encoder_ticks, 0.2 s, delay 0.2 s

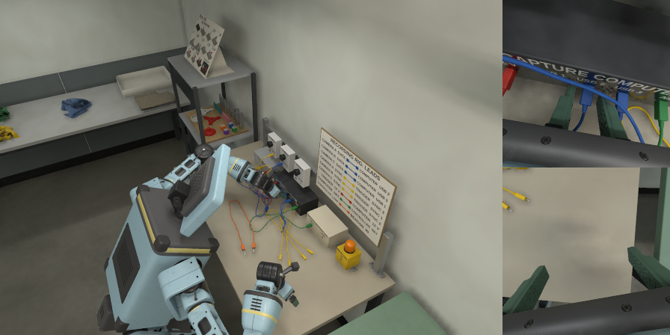R joints 129 92 -71 137 97 -89 31, 385 -372 148, 33 9 -94, 26 -97 0, 110. L joints 134 33 -111 91 58 -56 73, 704 181 49, 66 0 -75, 0 -100 0, 31. Torso joints 304. Base. Camera 11 -962 1310, 32 71 -63, 89 -44 -4
3516,3094,1235,3604,3153,1034,2402,110,3573,2420,788,3079,2712,1407,2873,31,304,0,0,2048

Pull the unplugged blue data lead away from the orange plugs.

3516,3094,1235,3604,3153,1034,2402,110,3597,2445,798,3141,2714,1371,2892,31,304,0,0,2048
